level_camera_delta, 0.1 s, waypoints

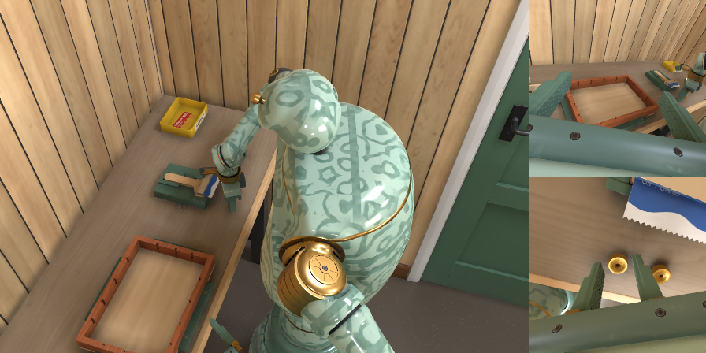R -95 1261 997, 1 100 1, -23 0 97, 36. L -143 1010 439, -63 15 77, 77 -3 64, 110. Base. Camera 2138, 0 75 66, 100 -1 0

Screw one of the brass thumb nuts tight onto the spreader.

R502512500500500500500 L500501500500500500500 B501500501
